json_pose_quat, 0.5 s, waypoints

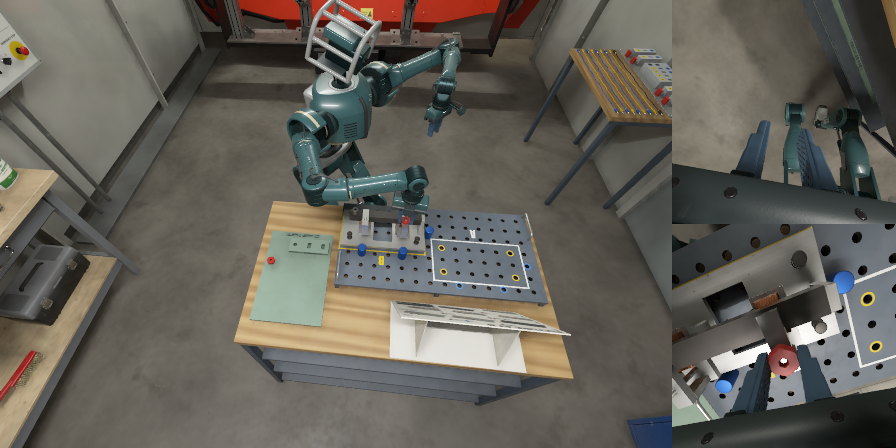R 517 -216 1000, 0 0 -100, 88 47 0, 29. L 349 214 1028, 0 0 -100, -14 -99 0, 30. Base. Camera 792 -849 1915, -40 41 -82, 74 67 -3
{"right": {"position": [0.517, -0.216, 1.000], "rotation": [0.002, 0.515, 0.857, 0.002], "gripper": 0.029}, "left": {"position": [0.349, 0.214, 1.028], "rotation": [0.001, -0.998, 0.068, -0.001], "gripper": 0.030}, "base": [0.000, 0.000, 0.000]}

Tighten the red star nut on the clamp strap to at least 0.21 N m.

{"right": {"position": [0.517, -0.217, 0.999], "rotation": [0.002, 0.894, 0.448, 0.000], "gripper": 0.000}, "left": {"position": [0.349, 0.215, 1.028], "rotation": [0.000, -0.998, 0.068, 0.000]}}
